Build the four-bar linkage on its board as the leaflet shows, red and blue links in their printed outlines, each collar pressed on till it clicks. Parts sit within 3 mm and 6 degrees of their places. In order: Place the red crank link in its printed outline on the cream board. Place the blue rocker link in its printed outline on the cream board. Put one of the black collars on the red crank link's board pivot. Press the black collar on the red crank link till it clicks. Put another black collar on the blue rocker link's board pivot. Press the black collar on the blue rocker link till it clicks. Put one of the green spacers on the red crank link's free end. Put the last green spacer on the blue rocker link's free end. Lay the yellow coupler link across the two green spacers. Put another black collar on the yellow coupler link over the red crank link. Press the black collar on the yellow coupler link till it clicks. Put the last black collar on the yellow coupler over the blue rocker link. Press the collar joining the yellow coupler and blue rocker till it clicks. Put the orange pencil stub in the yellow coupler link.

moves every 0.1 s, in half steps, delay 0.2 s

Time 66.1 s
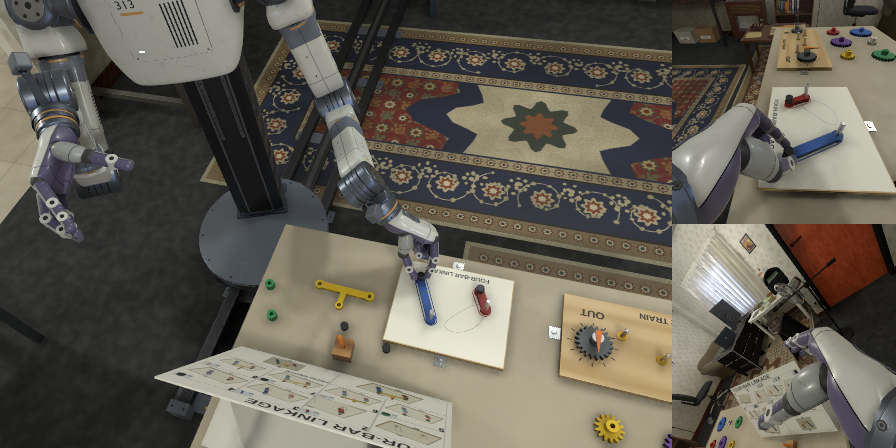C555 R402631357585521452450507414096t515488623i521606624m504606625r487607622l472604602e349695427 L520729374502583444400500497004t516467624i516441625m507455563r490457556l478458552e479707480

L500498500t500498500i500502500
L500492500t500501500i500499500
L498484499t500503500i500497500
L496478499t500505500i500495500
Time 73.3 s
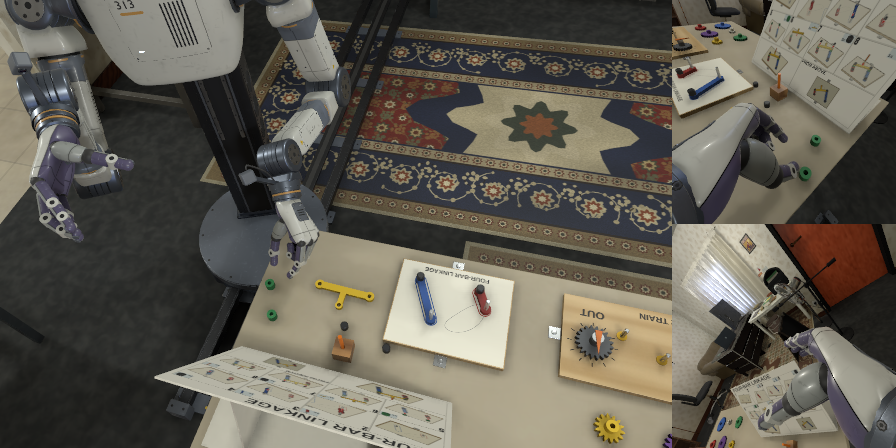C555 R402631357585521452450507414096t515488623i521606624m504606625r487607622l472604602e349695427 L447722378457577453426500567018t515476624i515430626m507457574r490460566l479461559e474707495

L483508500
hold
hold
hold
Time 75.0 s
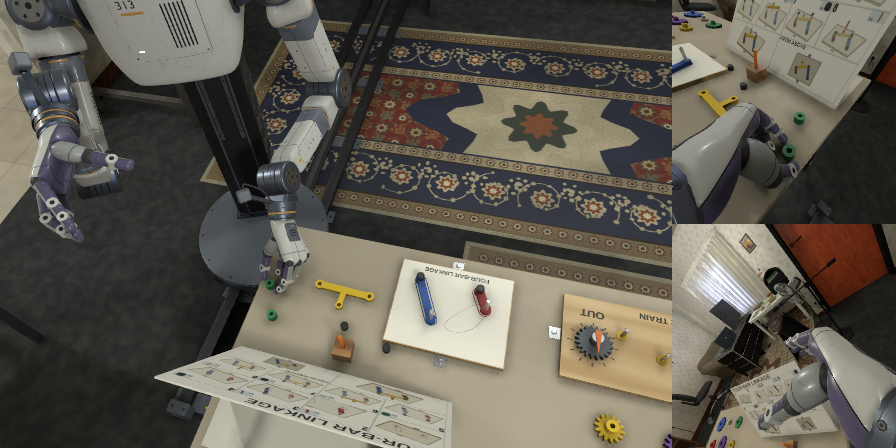C555 R402631357585521452450507414096t515488623i521606624m504606625r487607622l472604602e349695426 L440735376452576456433500574016t515475625i515431626m507457574r490460566l479461559e474707495

Li500506500
Lt500496500i501507500
Lt500497499i501505499
Lt501489497i502511496m500500498r500499498l500500499
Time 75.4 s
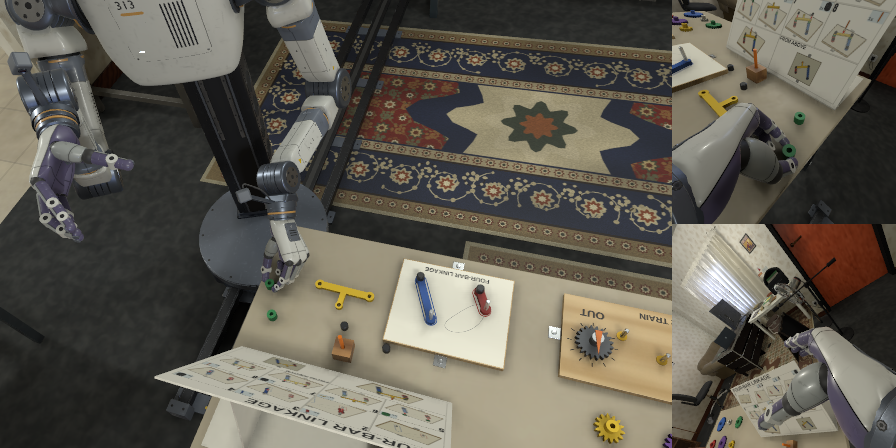C555 R402631357585521452450507414096t515488623i521606624m504606625r487607622l472604602e349695427 L440735376452576456433500574007t515470625i515438626m507457574r490460566l479461559e474707495

Lt501485495i502515494m500500497r500500497l500500497
Lt500490497i501508497m500500497
L500498500m500500497r500500497
L503484500m500500497r500500497l501499498
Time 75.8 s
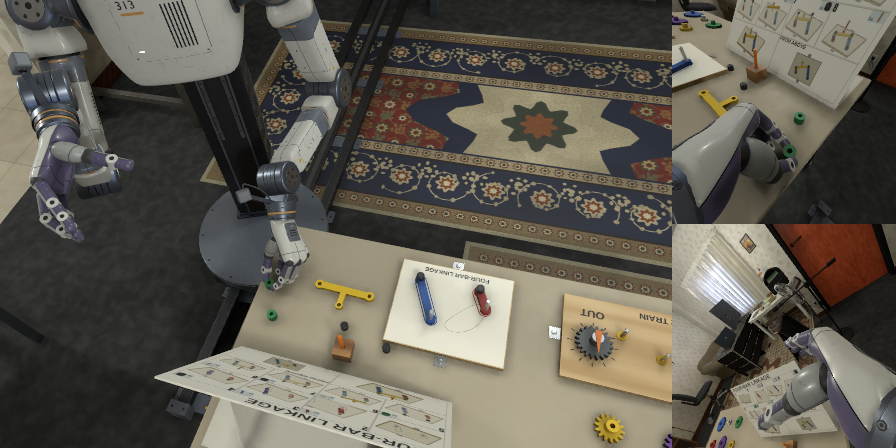C555 R402631357585521452450507414096t515488623i521606624m504606625r487607622l472604602e349695427 L440735376452576456433500574005t515469625i516441626m507457572r490460565l479460558e474707495

L508466499500498500500m500500497l501499498
L532452493500496500500t501491498i501509497m500500497r500500497l501499498
L558448487500492500500m500500497l500500498
L583454483500488500500m500500497r499500497l500500498e548488485
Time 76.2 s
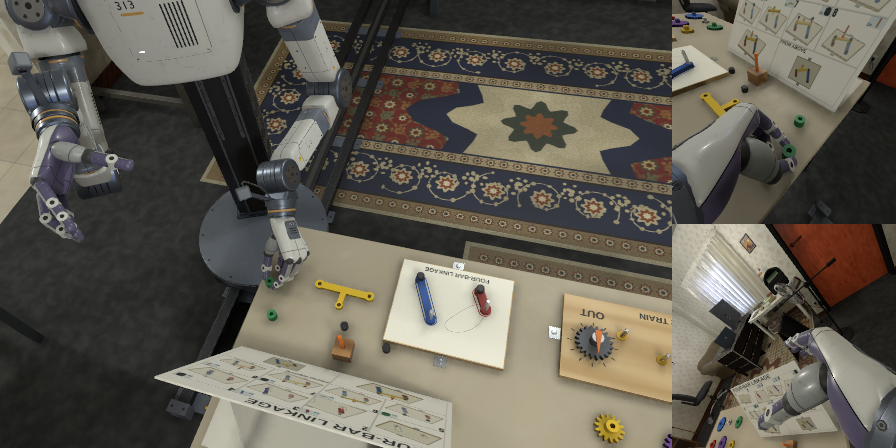C555 R402631357585521452450507414096t515488623i521606624m504606625r487607622l472604602e349695427 L441732376452576456432500574005t515468624i515440626m507456569r491460561l479460555e475707494

L599462482500486500500
L607470481500486500500t502491497m500499497r500499498l500499498
L608476479500486500500
L608482479500484500500
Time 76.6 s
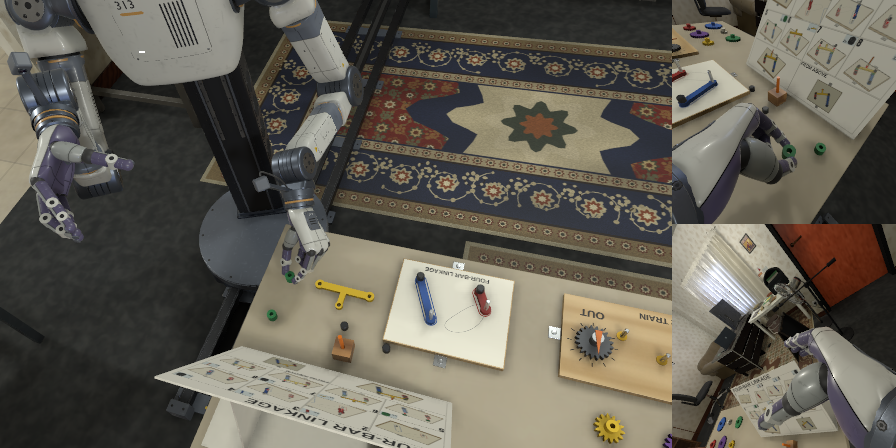C555 R402631357585521452450507414096t515488623i521606624m504606625r487607622l472604602e349695427 L457723373455576452427500568006t515469624i516440625m507456565r490460558l479459553e483705492

L611484479500484500500r499499499e547482487
L611488479500484500500e547480487
L611490479500484500500e542478486
L610492480500484500500r500498499e538480485
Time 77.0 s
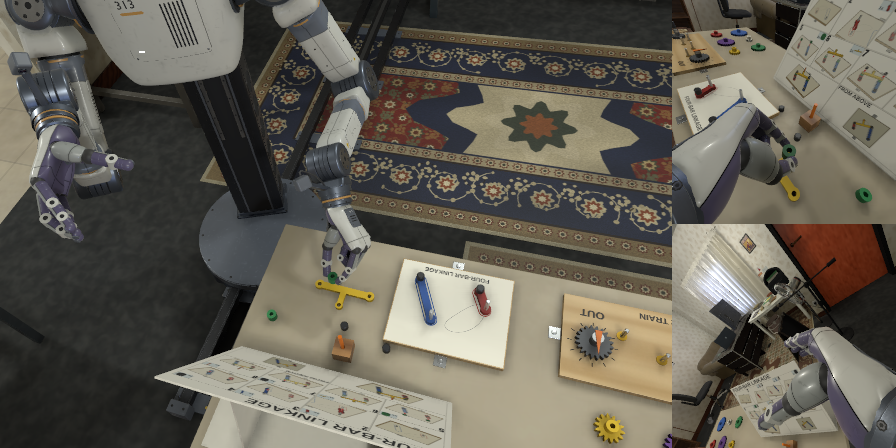C555 R402631357585521452450507414096t515488623i521606624m504606625r487607622l472604602e349695427 L479719369460575448420500560006t516469624i516440625m507455563r490459557l479459551e492702489

L610492480500484500500
L608494479500484500500
L611496479498484499500
L611500479500484497500
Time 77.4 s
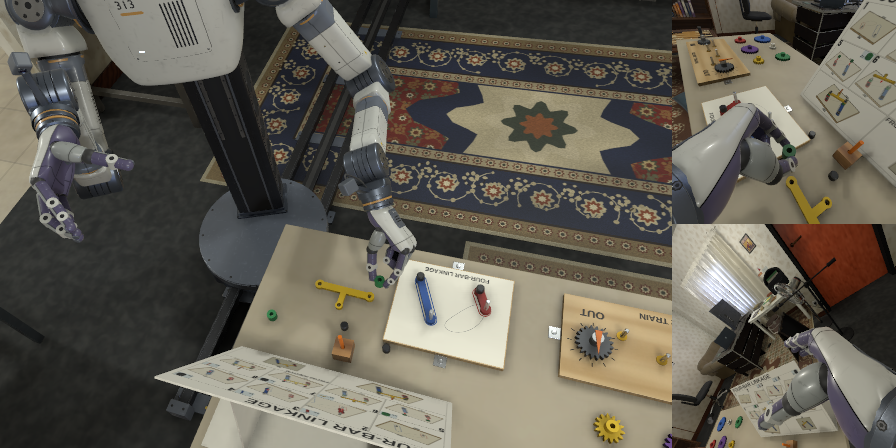C555 R402631357585521452450507414096t515488623i521606624m504606625r487607622l472604602e349695427 L502717364466575444414499551006t516469624i516440625m507455563r490457556l478458551e501698486

L611500479501484498500e533478472
L610502480500484500500t501489497i502511496e532476469
L610504480500484500500t500491498i501509497
L599508482500486500500t500490497
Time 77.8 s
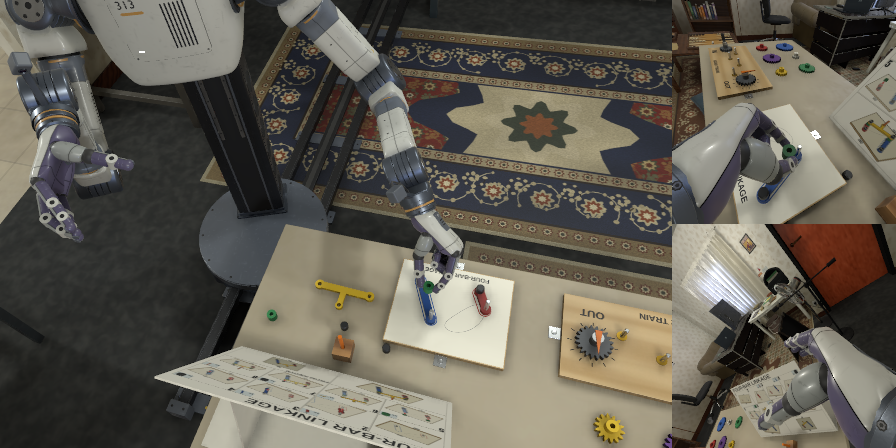C555 R402631357585521452450507414096t515488623i521606624m504606625r487607622l472604602e349695427 L525716359472575440409500542006t516469624i516440625m507455563r490457556l479458551e506694481

L583508483501488498500t501488497i502511497
L557514489501490498500t501486496i502513496
L533516494t502484495i503516494
L513512499t502483494i503518493
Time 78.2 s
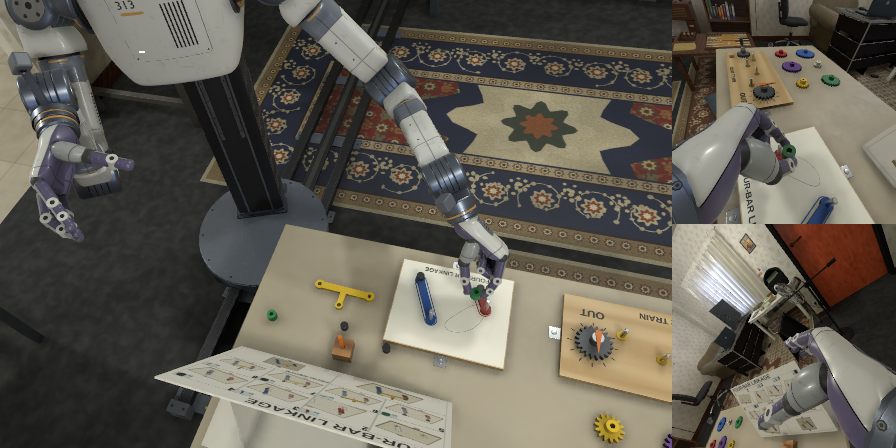C555 R402631357585521452450507414096t515488623i521606624m504606625r487607622l472604602e349695427 L545718356478576438406499533006t515469624i516440625m507455563r490457556l479458551e511690474

L503504500t501489497i502512496
Lt501492498i501508498
hold
Li501509497
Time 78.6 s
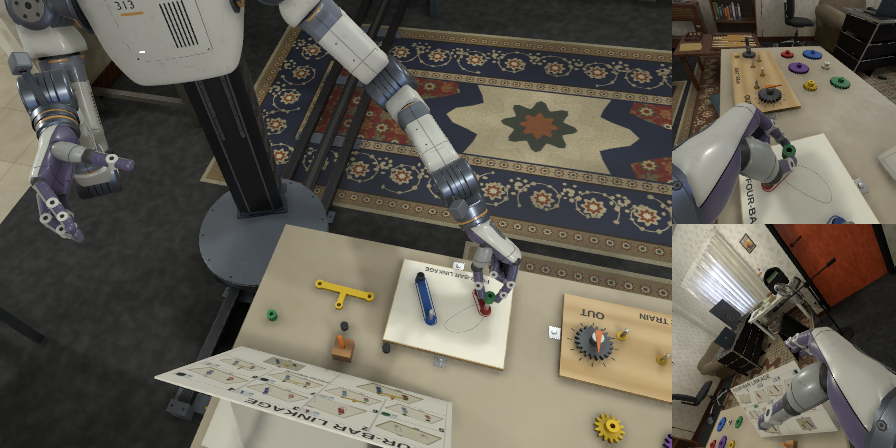C555 R402631357585521452450507414096t515488623i521606624m504606625r487607622l472604602e349695427 L550720355480576438405500531005t516468624i516440625m507455563r490457556l479458551e511689472

L500502500
L500504500
L500508500
L500510500
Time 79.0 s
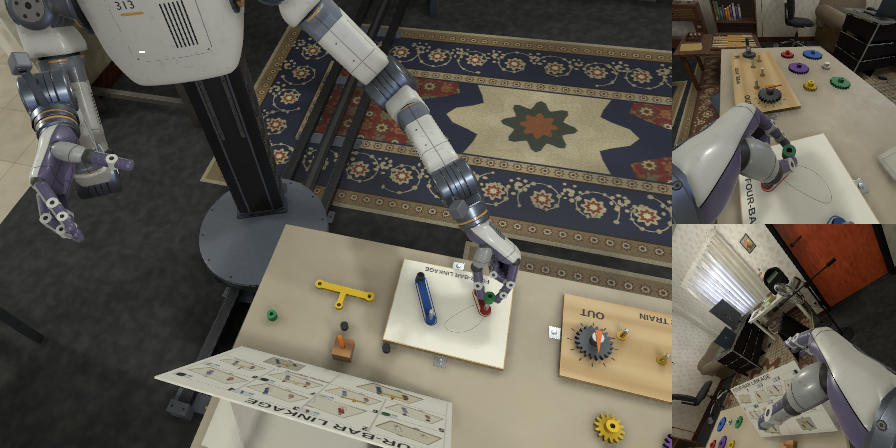C555 R402631357585521452450507414096t515488623i521606624m504606625r487607622l472604602e349695427 L550720355480576438405500531006t516469624i516440625m507455563r490457556l479458551e511689472

L500512500
L499510502
L497506500
L500504500
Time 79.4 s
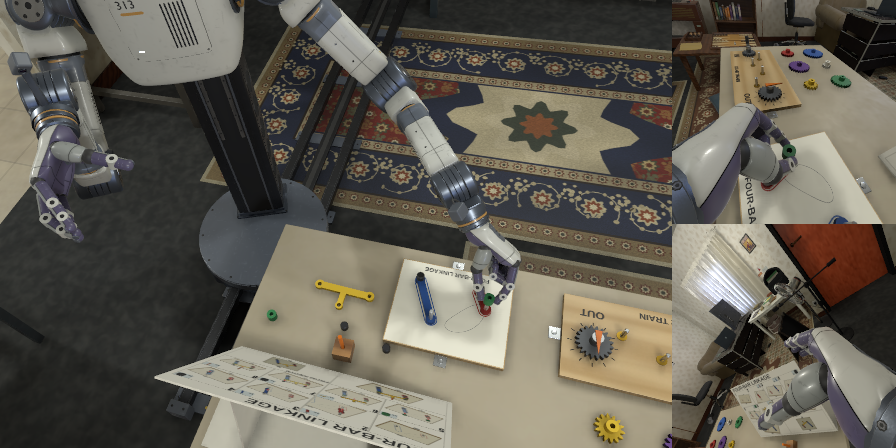C555 R402631357585521452450507414096t515488623i521606624m504606625r487607622l472604602e349695427 L550722355480576438405500531006t516469624i516440625m507455563r490457556l479458551e510690472

hold
L500500500
hold
L500500500
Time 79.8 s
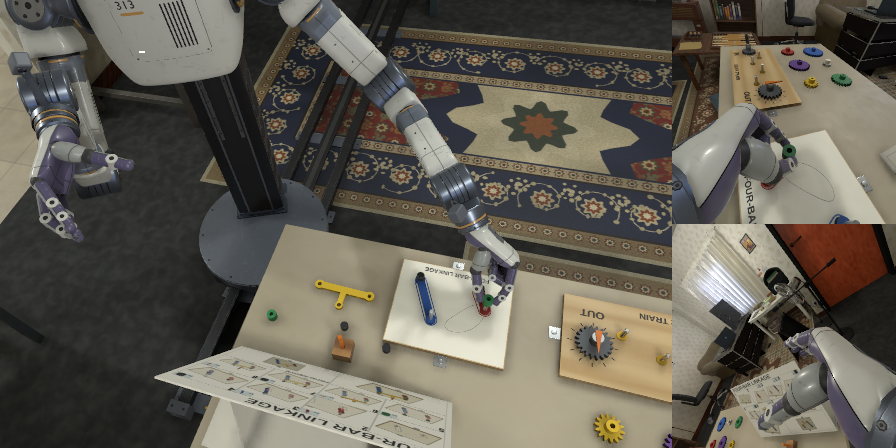C555 R402631357585521452450507414096t515488623i521606624m504606625r487607622l472604602e349695427 L550723355480576438405500531006t516469624i516440625m507455563r490457556l479458551e510690472

L500510500
L500520500
L500528500
L500528500
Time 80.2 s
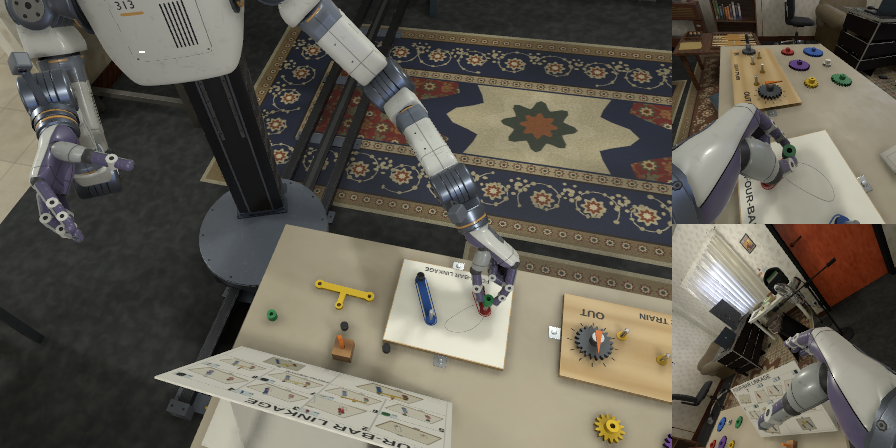C555 R402631357585521452450507414096t515488623i521606624m504606625r487607622l472604602e349695427 L550723355480576438405500531006t516469624i516440625m507455563r490457556l479458551e510690472

L500522500
L500516500
hold
hold
